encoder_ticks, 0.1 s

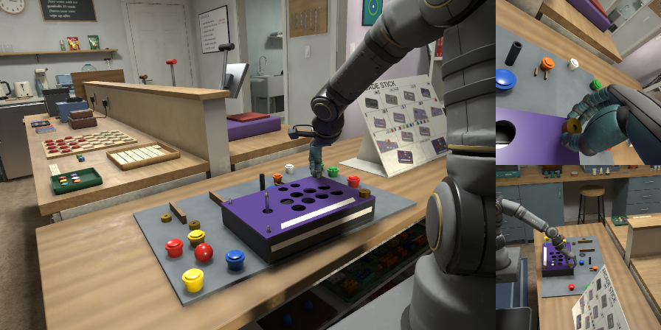R joints 49 12 34 115 -43 25 54, 500 -142 79, -1 1 -100, 81 -58 -1, 18, tips 14 25 104, 21 55 106, 6 57 105. Torso joints 447. Base. Camera -64 377 358, 83 -47 -31, -51 -86 -6
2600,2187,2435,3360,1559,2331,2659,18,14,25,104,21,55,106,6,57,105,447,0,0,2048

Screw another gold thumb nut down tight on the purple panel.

2447,2236,2368,3289,1423,2572,3076,3,14,34,102,20,49,104,5,51,103,447,0,0,2048
